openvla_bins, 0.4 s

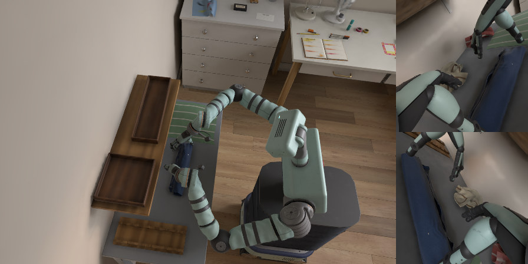R -77 72 1454, -8 53 84, -93 25 -25, 81, tips 13 -11 103, 17 88 105, 3 89 105. L -99 193 1363, 1 40 92, 80 55 -25, 81, tips 12 11 103, 18 -89 104, 3 -90 105. Base. Camera 2111, 4 -55 -83

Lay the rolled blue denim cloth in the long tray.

132 132 127 118 157 158 255 128 128 128 128 128 128 128 128 128 133 120 135 147 124 90 255 128 128 128 128 128 128 128 128 128 128 128 128
